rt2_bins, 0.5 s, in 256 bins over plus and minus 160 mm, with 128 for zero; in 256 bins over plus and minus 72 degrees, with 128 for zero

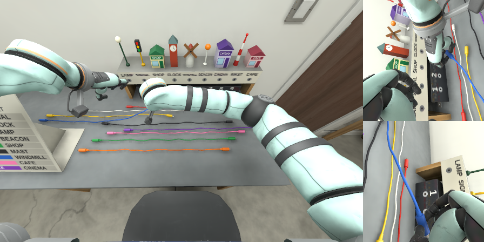R 524 99 96, 29 -28 -91, 71 71 1, 2, tips 16 29 89, 15 49 90, 5 38 53. L 478 234 205, 30 29 -91, -71 71 -1, 30, tips 13 -10 91, 13 -68 91, 5 -37 62. Base. Head 0 46. Camera 168 2 501, 55 0 -83, 0 -100 0

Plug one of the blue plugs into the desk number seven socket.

0 154 25 142 130 130 168 255 128 131 126 129 125 126 128 128 128 128 128 128 128 128 128 160 128 128 128 128 128 128 128 128 128 128 128 128 128 128
